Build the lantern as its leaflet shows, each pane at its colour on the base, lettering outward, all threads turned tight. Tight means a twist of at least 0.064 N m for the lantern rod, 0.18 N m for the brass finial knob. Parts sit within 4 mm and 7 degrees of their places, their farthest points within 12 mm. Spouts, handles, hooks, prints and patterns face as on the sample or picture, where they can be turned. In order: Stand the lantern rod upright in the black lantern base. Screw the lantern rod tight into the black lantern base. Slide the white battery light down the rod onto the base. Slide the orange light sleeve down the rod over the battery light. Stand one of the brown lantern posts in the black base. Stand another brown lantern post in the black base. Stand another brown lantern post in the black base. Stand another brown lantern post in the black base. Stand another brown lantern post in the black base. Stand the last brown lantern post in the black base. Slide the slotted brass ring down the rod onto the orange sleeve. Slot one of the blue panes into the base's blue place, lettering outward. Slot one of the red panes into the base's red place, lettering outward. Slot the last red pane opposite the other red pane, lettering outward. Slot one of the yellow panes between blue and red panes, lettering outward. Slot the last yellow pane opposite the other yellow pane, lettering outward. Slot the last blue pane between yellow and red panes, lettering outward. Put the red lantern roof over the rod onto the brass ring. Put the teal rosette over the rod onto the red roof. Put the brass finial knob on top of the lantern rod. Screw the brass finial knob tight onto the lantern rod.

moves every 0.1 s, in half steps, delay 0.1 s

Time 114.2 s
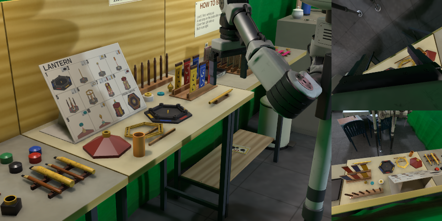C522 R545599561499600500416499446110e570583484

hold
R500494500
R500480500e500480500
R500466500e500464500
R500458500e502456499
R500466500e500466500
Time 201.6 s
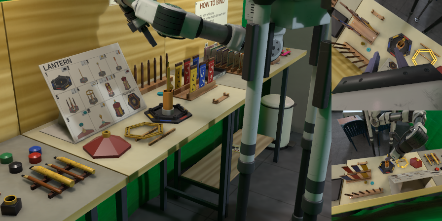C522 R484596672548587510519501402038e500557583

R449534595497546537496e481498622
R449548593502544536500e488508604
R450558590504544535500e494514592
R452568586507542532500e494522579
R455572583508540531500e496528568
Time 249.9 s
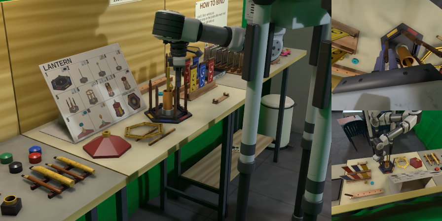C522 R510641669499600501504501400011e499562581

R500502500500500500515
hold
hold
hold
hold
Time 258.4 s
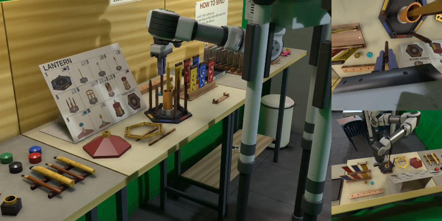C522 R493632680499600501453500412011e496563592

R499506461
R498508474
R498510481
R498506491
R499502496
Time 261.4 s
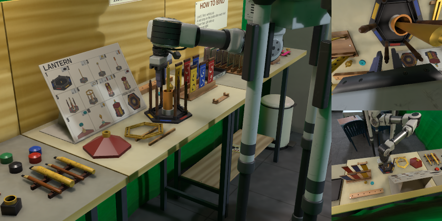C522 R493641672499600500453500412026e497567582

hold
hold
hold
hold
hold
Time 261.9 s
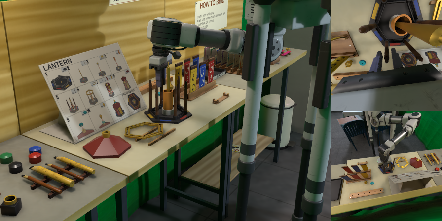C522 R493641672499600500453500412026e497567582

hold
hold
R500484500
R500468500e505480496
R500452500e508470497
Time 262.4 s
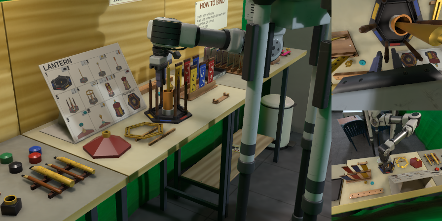C522 R493640672499600500453500412026e497567582

R499444498e509470496
R494440489500506497500e512474486
R488440477500512497514
R472456446500526497500
R457478419500540497500
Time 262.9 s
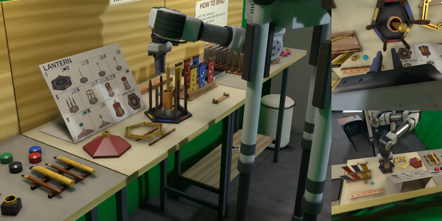C522 R491625670500600501450501413026e500560579

R451500404501548494500e533526423
R451514401501550494500e533528430
R450522403499550496500e532530436
R451526404499550496500e531530444
R451532404499548496500e530534450
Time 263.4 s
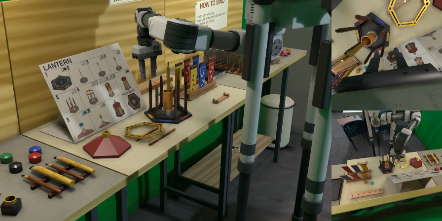C522 R479625646504600500420503440040e508566561

R452538406499548496500e529530456
R452542409498546497500
R454546412498544497500
R461550421498540497500
R467550435499534498500
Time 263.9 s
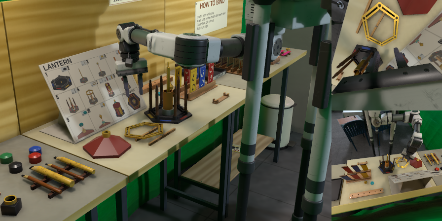C522 R467635622507600497403506478040e515574551

R478544457497522500500e509518488
R485534474497514500500e505510494
R492528486500508500500e500506500
R497524492500504500500e500508500
Re498508501
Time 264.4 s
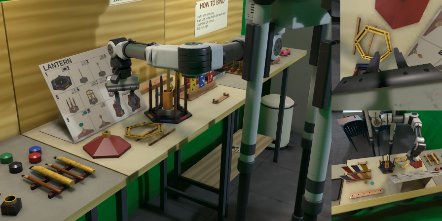C522 R461645611508599494400508497040e517580548

R500504500
hold
hold
hold
R500510500
R500524500
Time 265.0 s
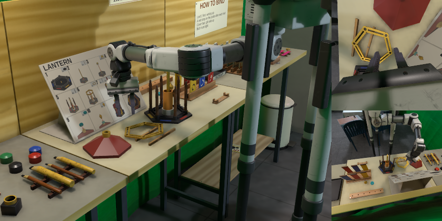C522 R461647611508600494400508498040e517581548

R500542500
R500554500e500524500
R503556500501500502500e502522499
R503552500
R500542500
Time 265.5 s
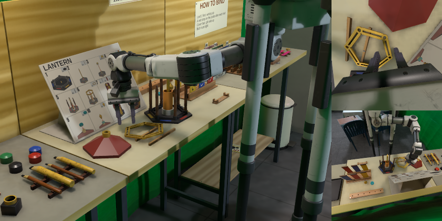C522 R461659611507600494400507498040e517587548

R500532500
R500522500
R500516500
hold
hold
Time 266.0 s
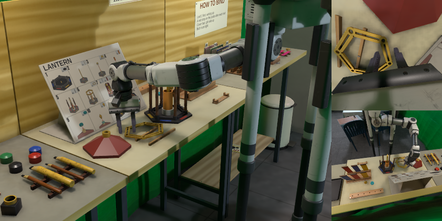C522 R461666611507600494400507498040e517590548

R500502500500500500460
hold
hold
hold
hold
hold
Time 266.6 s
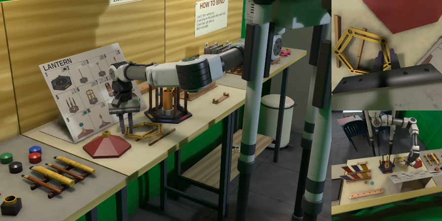C522 R461666611507600494400507497018e517590548

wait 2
R500486500
R500470500
R500448500
R500430500e500460497
R502412503500498497500
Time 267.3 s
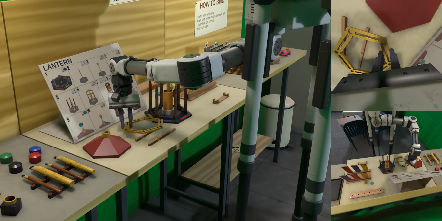C522 R461659611506600494400506498017e517588548

R503400508
R508394511500496500500e503448500
R511396514500496500500e502444503
R514398522500494500500e500446507
R517400530503492500500e500450510
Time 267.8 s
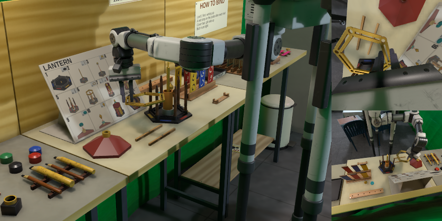C522 R463633613506600495400506495017e518575548

R523404538503490500500e500450513
R528408544501488502500e496450518
R535420556502486503500e494456519
R543434568502482503500e491460524
R550460577502480503500e486468528
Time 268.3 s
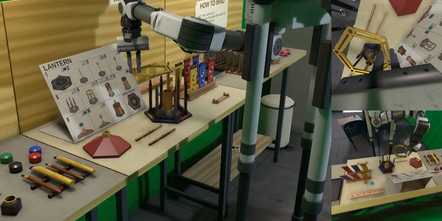C522 R470610625504600497401503484017e518562551

R552484583504478505500e483476530
R550518580504480505500e478488531
R544546572502482503500e474502532
R533564555501486502500e473516528
R522568536503490500500e480522517
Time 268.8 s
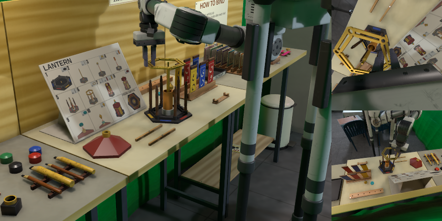C522 R483613645499600499406499466017e513557559

R512556519
R506542508502498499500
R502528503
R501520502500500500500
R503512500
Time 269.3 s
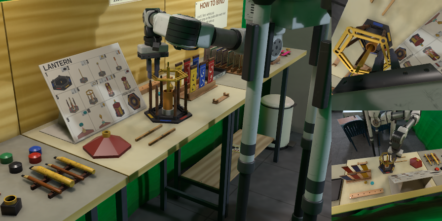C522 R485625649499600500407499462017e509562561

hold
R500498500
hold
R500496500500500497500
hold
R500498500
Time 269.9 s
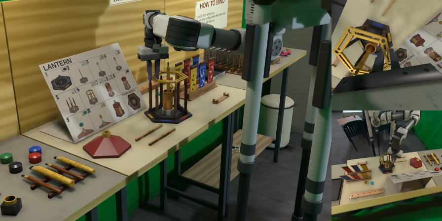C522 R485626649499600500407499463017e509563561

hold
R500500500
R500508500
R503516500
R503518500
R502516499
R500514500
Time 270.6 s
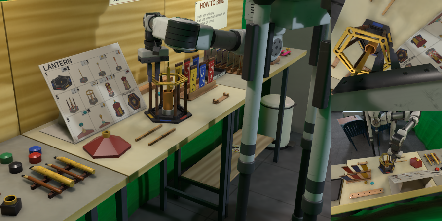C522 R485629649499600500407499463017e509564562

R500512500
R500512500
R500512500
Re500498500
R500502500
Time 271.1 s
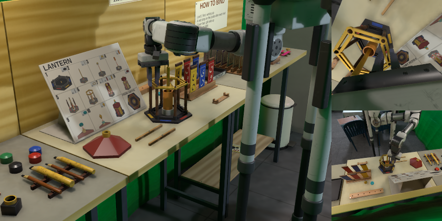C522 R485633649499600500407499463017e508566562

hold
hold
hold
R502500499500500500512
hold
hold
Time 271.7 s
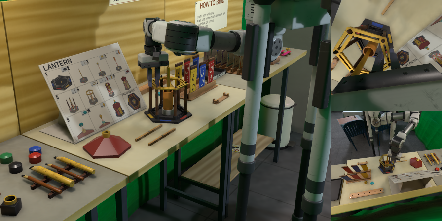C522 R485634649499600500407500462017e508566561

hold
hold
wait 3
R498488501
R498472501
R500458500
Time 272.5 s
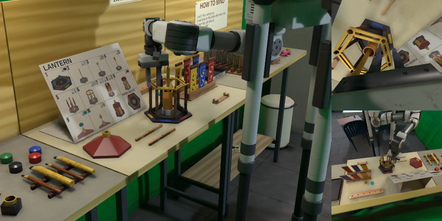C522 R485633649499600500407500463029e508566561

R502448499
R500430500e510464503
R500418500e512456503
R500420500e512460503
R500432500
